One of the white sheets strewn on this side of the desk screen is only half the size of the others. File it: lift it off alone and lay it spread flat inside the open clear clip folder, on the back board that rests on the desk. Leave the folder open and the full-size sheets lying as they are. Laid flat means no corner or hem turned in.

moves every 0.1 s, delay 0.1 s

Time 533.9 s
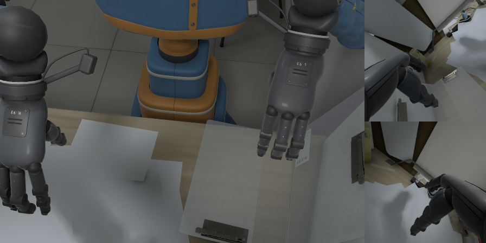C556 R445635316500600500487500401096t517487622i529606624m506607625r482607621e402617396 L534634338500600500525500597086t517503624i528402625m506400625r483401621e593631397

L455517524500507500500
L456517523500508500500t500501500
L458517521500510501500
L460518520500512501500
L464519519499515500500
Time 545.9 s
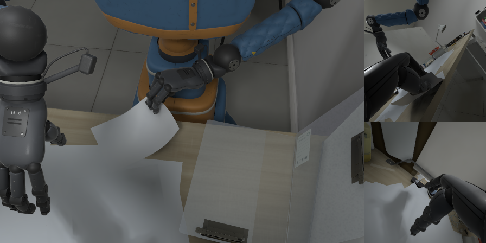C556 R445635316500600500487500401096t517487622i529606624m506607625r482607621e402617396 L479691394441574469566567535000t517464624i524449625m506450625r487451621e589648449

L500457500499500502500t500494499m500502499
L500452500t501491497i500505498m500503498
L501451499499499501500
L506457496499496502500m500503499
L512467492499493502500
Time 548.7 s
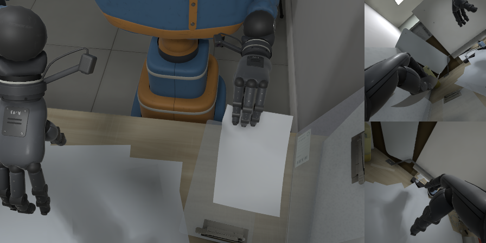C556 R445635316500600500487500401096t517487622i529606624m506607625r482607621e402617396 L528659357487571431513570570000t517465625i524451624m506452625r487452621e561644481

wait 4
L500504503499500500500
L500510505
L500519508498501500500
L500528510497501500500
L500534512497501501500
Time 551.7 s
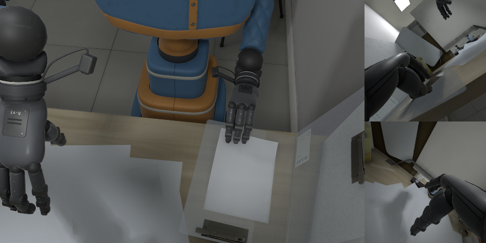C556 R445635316500600500487500401096t517487622i529606624m506607625r482607621e402617396 L529696371485564425513577563018t516471623i525436625m506437624r486438621e560643483

L503490519503500500500
L503481515505500499500
L502471510509500498500
L501464505511500498500
L500462503511500498500i500501500
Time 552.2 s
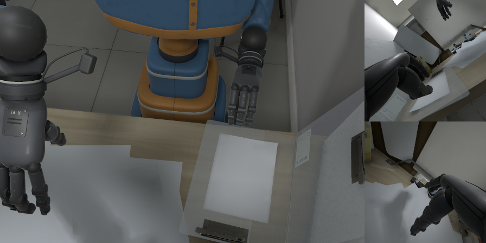C556 R445635316500600500487500401096t517487622i529606624m506607625r482607621e402617395 L531689379486571431514571569021t516472624i525434625m506435624r486434621e561636493

L500467502509500498500
L500476501507500499500
L501486501504500500500
L501494501
hold
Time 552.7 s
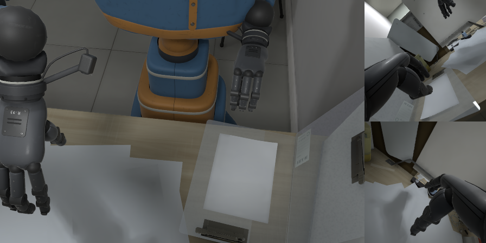C556 R445635316500600500487500401096t517487622i529606624m506607625r482607621e402617395 L531674380488581443516559579021t516472624i525435625m506435624r486434621e559631499

hold
hold
hold
hold
hold
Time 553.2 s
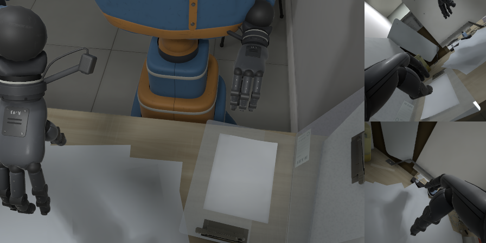C556 R445635316500600500487500401096t517487622i529606624m506607625r482607621e402617395 L531674380488581442516559579021t516472624i525435625m506435624r486434621e559631499

hold
hold
hold
hold
hold
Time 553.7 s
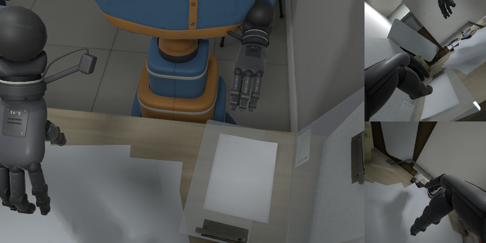C556 R445635316500600500487500401096t517487622i529606624m506607625r482607621e402617395 L531674380488581442516559579021t516472624i525435625m506435624r486434621e559631499

done
